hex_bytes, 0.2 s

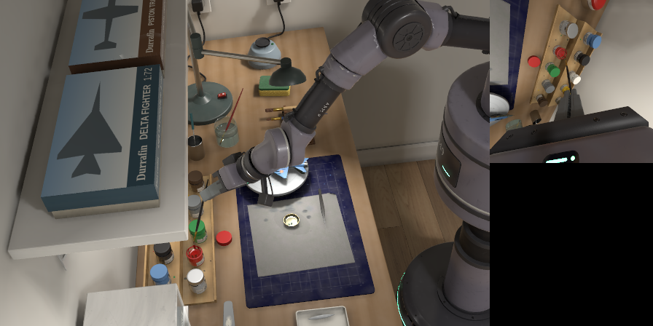R -190 1072 925, -69 70 18, -62 -45 -64, 3. Camera 1277, -7 72 69, 100 10 0

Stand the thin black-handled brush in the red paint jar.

87B7D5896800800800FFF
